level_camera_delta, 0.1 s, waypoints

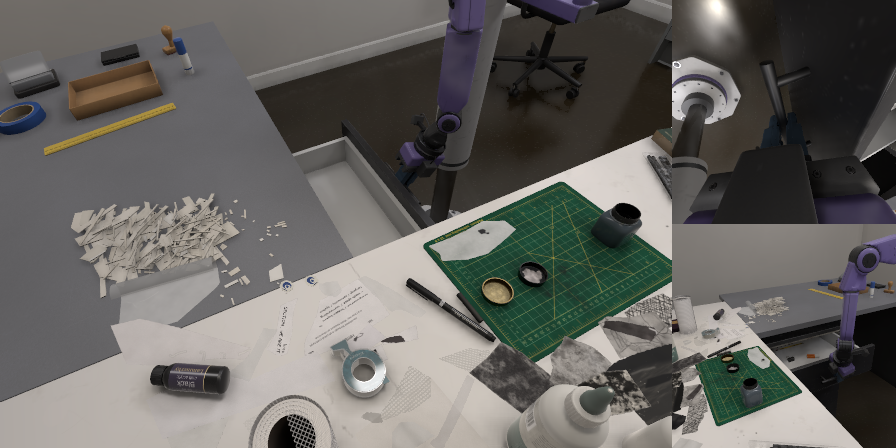R 110 659 697, -41 91 9, -86 -35 -38, 12. Camera 691, -6 75 66, 100 8 0

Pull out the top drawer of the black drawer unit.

R501500501500501500520
